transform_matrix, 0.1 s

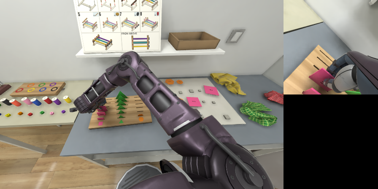R 551 27 62, 3 -4 -100, 92 -40 5, 0, tips 13 34 104, 20 47 105, 5 47 105, -8 35 51, -18 34 46. Base. Head -28 47. Camera 122 -38 555, 60 -32 -73, -47 -88 0
matrix: 0.399 0.916 0.032 0.551 0.917 -0.398 -0.041 0.027 -0.025 0.046 -0.999 0.062; gripper: 0.000; thumb: 0.013 0.034 0.104; index: 0.020 0.047 0.105; middle: 0.005 0.047 0.105; ring: -0.008 0.035 0.051; little: -0.018 0.034 0.046
base: 0.000 0.000 0.000
head: -0.489 0.819

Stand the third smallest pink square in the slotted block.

matrix: 0.399 0.916 0.042 0.550 0.917 -0.398 -0.025 0.025 -0.006 0.049 -0.999 0.058; thumb: 0.013 0.036 0.103; index: 0.020 0.045 0.104; middle: 0.005 0.046 0.104; ring: -0.008 0.035 0.050; little: -0.017 0.034 0.045
head: -0.491 0.819
